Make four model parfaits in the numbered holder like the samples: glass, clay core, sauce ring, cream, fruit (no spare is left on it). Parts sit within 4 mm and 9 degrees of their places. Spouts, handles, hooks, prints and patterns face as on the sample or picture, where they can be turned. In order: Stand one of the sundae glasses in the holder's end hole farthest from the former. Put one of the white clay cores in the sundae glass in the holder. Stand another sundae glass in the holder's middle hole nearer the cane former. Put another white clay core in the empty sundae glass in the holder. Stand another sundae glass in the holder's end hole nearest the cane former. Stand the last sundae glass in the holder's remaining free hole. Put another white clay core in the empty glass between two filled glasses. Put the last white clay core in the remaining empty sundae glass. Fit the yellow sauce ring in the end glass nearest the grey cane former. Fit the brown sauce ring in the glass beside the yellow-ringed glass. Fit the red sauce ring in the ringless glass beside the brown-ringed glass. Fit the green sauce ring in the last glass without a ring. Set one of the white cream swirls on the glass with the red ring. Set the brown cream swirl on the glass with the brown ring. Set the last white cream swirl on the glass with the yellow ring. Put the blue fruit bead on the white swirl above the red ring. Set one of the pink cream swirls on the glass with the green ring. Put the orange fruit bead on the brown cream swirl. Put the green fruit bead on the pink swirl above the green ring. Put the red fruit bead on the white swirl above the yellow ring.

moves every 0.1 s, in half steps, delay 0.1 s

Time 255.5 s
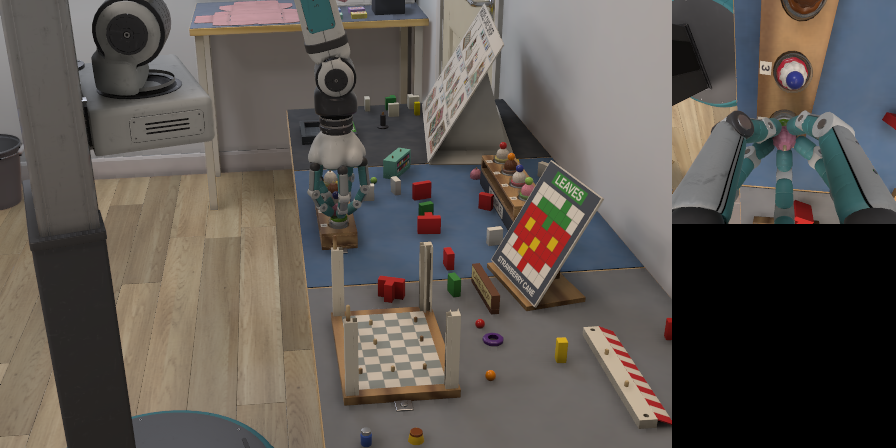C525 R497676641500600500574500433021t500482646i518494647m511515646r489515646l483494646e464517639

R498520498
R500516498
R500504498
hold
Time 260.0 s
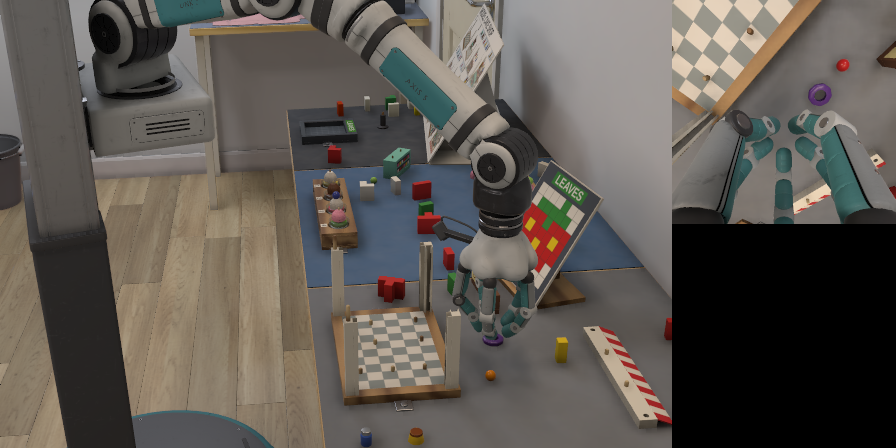C525 R552677531500600501600500491025t500480647i520494647m512517647r488517647l481494647e480567584

R491500469
hold
hold
hold
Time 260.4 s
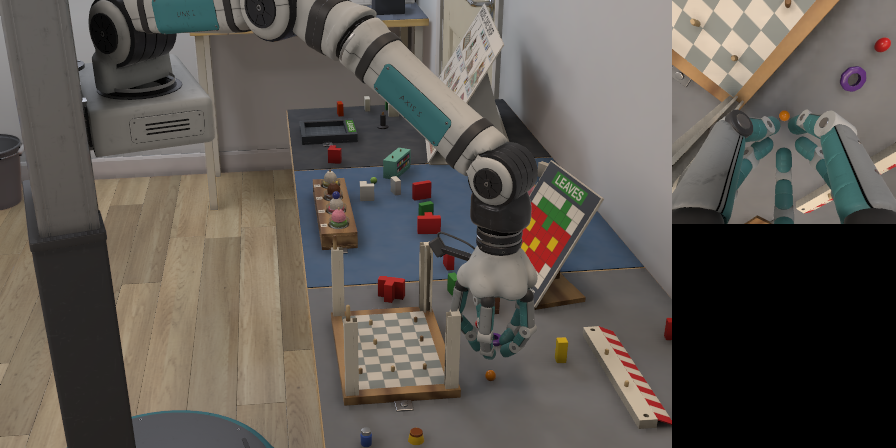C525 R551678525500600500600500491025t500480647i520494647m512517647r488517647l481494647e480570582

hold
hold
hold
R498496502
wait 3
R496518501
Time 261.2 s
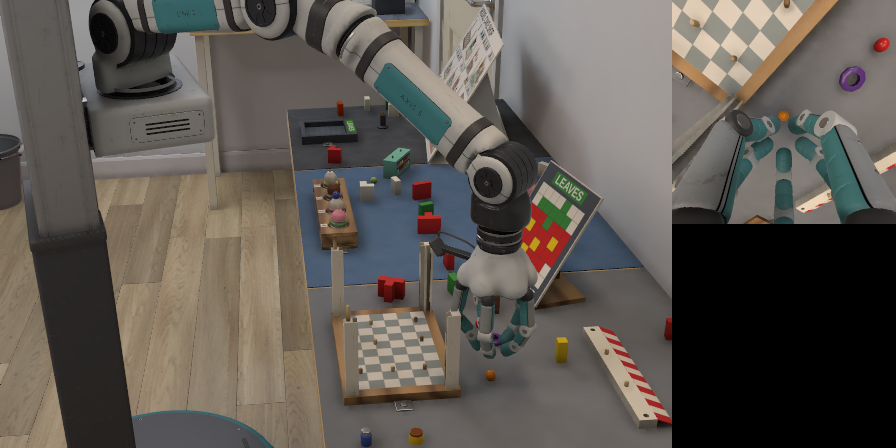C525 R551678525500600500600500491025t500480647i520494647m512517647r488517647l481494647e480569582

R496540501
R496552501
R496548501
R497534503
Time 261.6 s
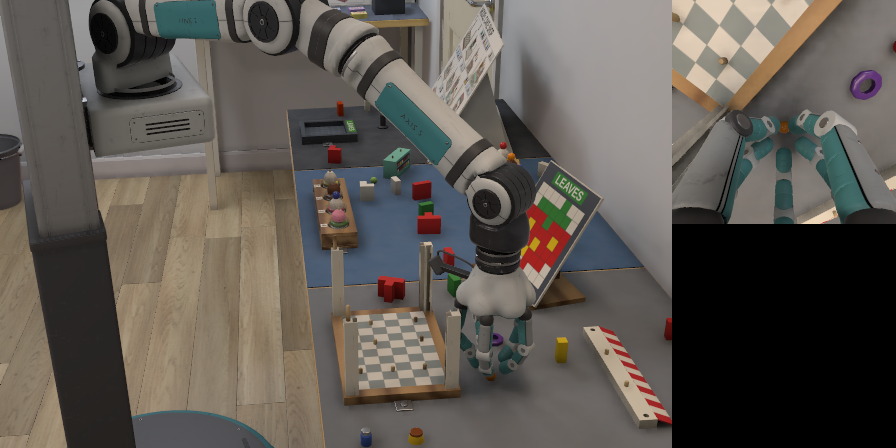C525 R551688525500600500600500491025t500480647i520494647m512517647r488517647l481494647e481577581

R498520502
R498506500
hold
Rt500499500
hold
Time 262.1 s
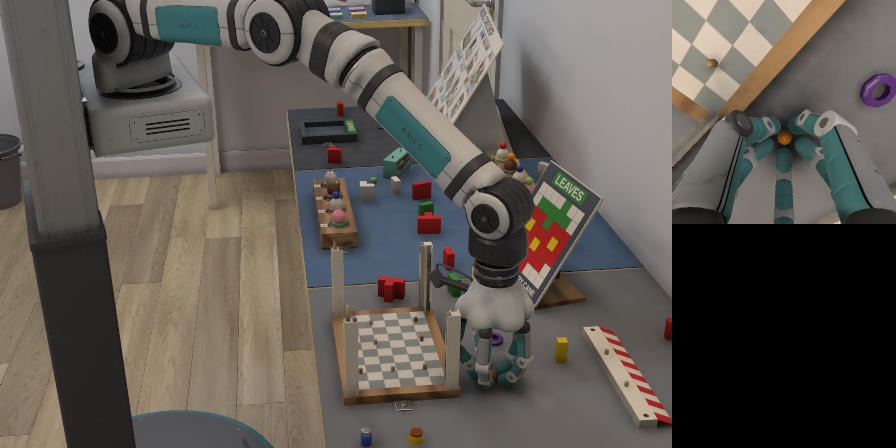C525 R551690525500600500600500491025t500480647i520494647m512517647r488517647l481494647e481578581

Rt500502500i498500500m499498500r501499500l502500500
Rt500505500i495501500m497496500r503496500l505501500
hold
Rt500505500i495502500m497496500r503496500l505502500
R497502503t500505500i495502500m497495500r503496500l505502500
Rt500505500i495502500r503496500l505502500
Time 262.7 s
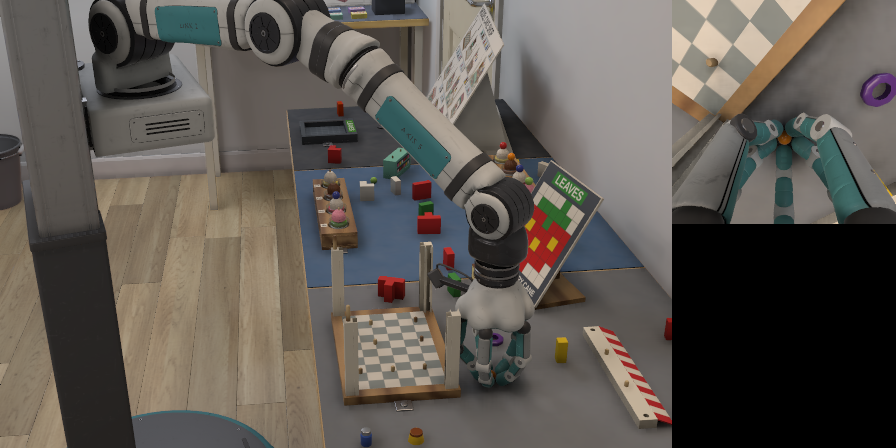C525 R551690525500600500600500491015t500485647i515495647m509513647r491513647l486495647e481578581

Rt500502500i495502500m500499500r503495500l503501500
Rt500503498i496501497m497496497r503497497l504502497
Rt500504497i495502496m496495496r503495496l505502496
Rr503496496
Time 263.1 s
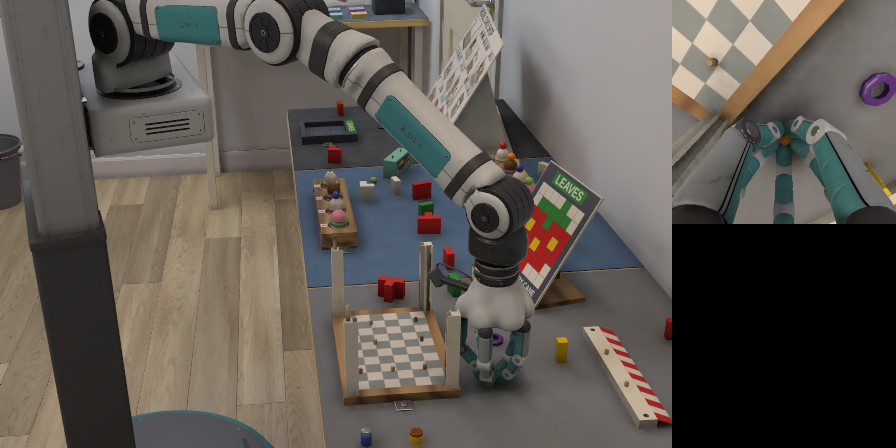C525 R551690525500600500600500491012t500487647i513496647m508512647r492511647l488496647e481579581

Rm497495497
hold
hold
R497478503t500503499i496501498m498496498r503497498l504501498
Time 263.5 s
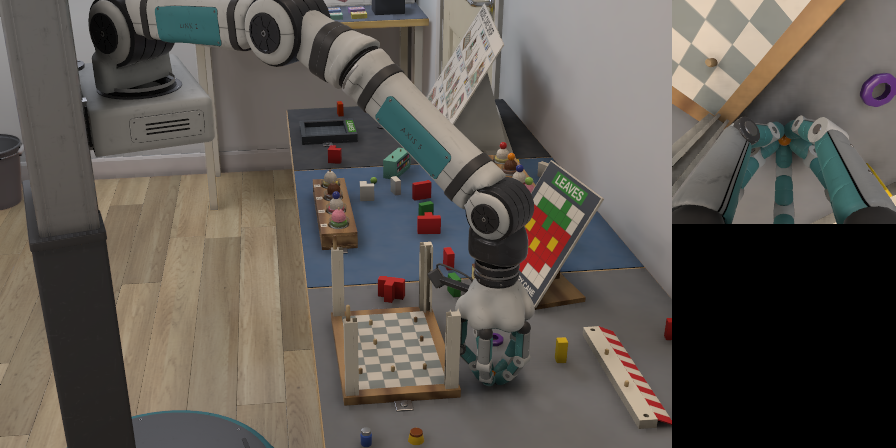C525 R551690525500600500600500491011t500487647i513496646m508512647r492511647l488496646e481579581

R495452507r502497498
R496428529t500502499l503501499
R494422557i497501499m498497499r502498499
R494426577
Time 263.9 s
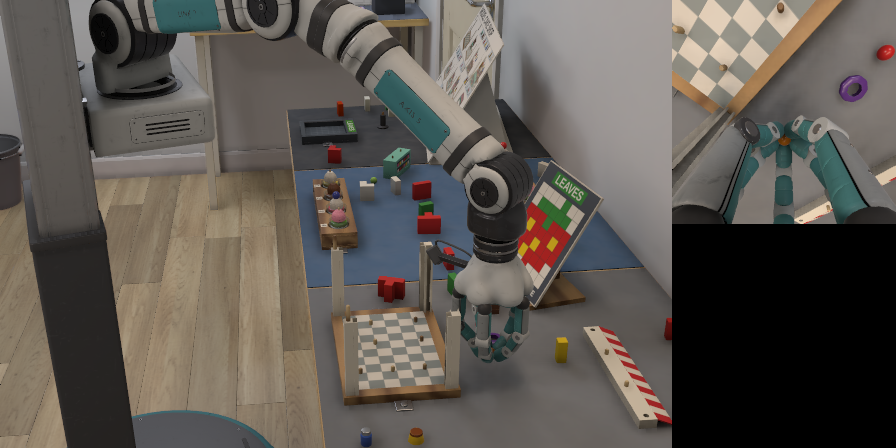C525 R550678531500600500600499491012t500487647i513496647m508512647r492511647l487496647e480564585

R492436588
R492446596m498497498
R490450598
R485456601
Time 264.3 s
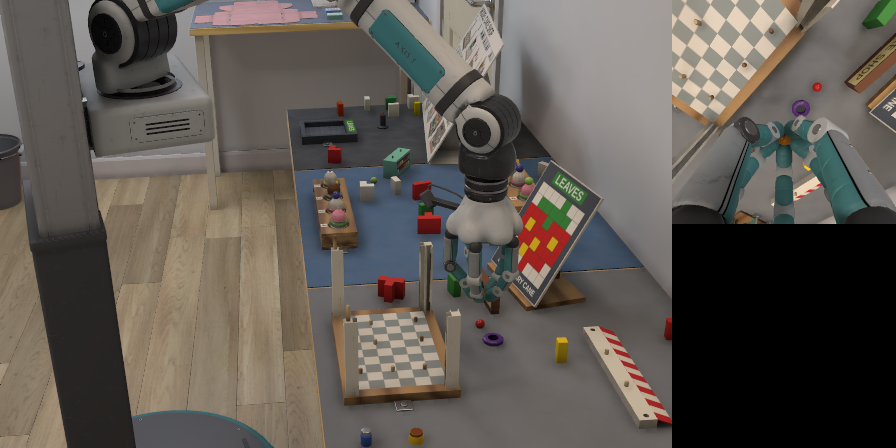C525 R549665554501600500600499491012t500487647i513496647m508512647r492512647l487496647e477545596

R481462602
R475470604
R471476602
R465482602
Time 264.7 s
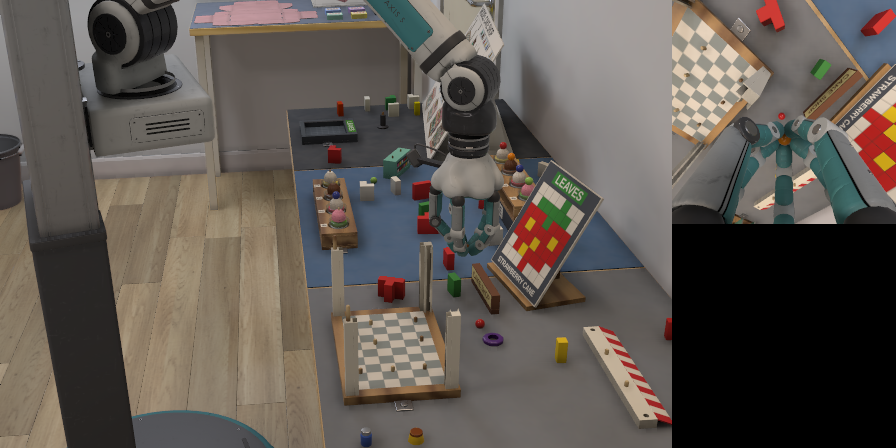C525 R543659576500600500600499491012t500487647i513496647m508512647r492512647l487496647e473532607

R461488603
R458492601
R456496599
R456498599
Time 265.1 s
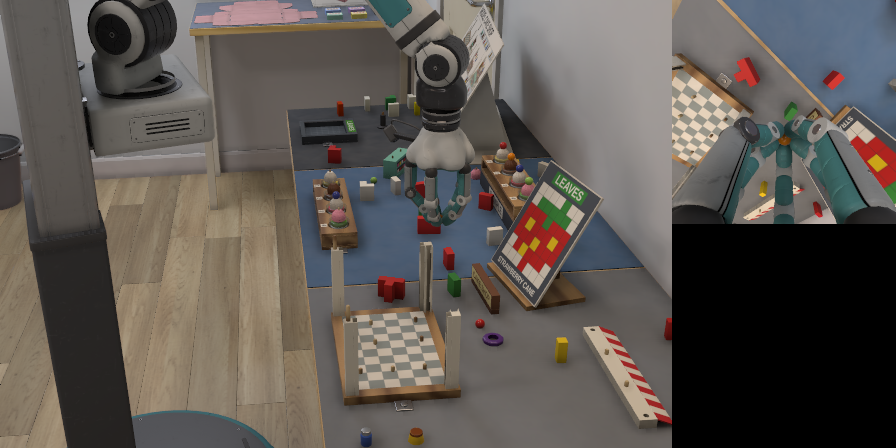C525 R535658597500600500600500491012t500487647i513496647m508512647r492512647l487496647e468523618

R454498600
R454498600
R454500600
R454502598
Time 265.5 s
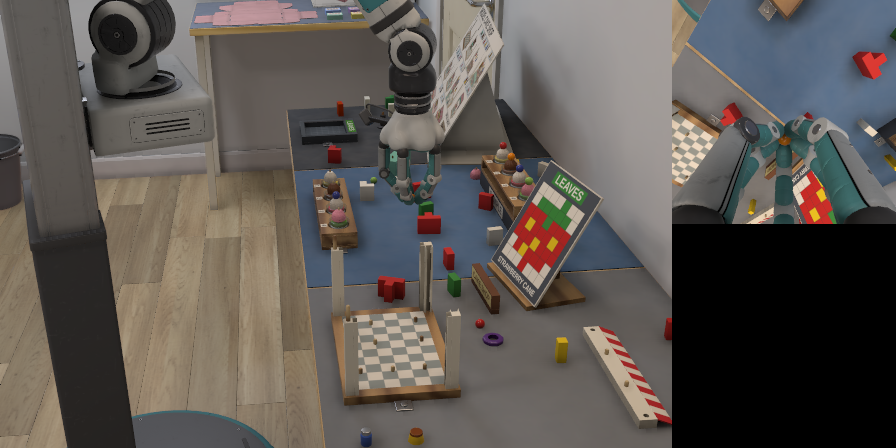C525 R526658617501600500600499491012t500487647i513496647m508512647r492512647l487496647e462517628

R453502596
R451504596
R449506595
R446508593
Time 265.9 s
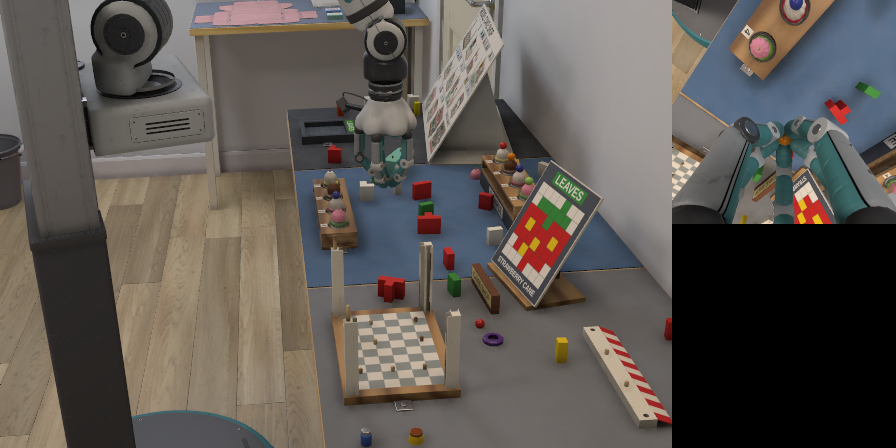C525 R516659638500600499600500491012t500487647i513496647m508512647r492512647l487496647e457513637

R444510592
R444512592
R444514590
R443514586
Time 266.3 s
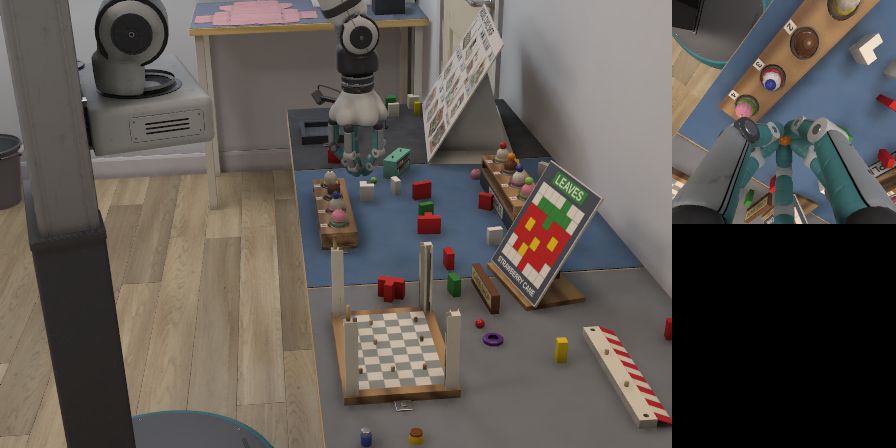C525 R504662658501600499600499491012t500487647i513496647m508512647r492512647l487496647e454512646

R444514582
R455512565
R467510546
R482504522
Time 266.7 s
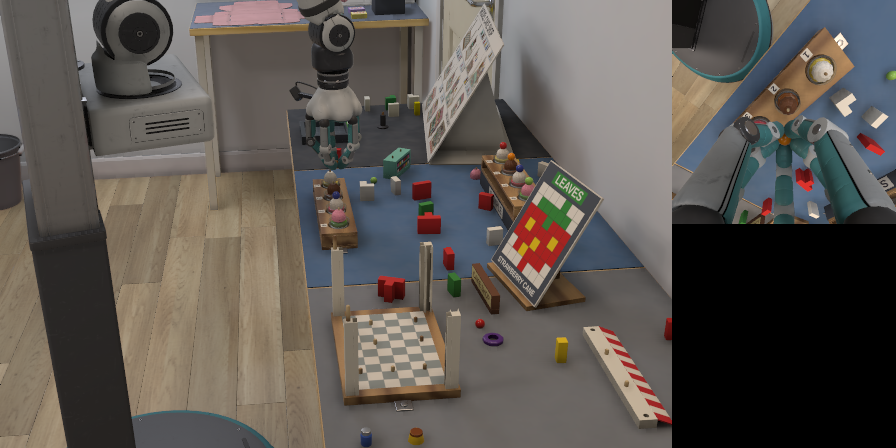C525 R494665673501600499600499491012t500487647i513496647m508512647r492512647l487496647e452512654

R493500506
hold
hold
hold
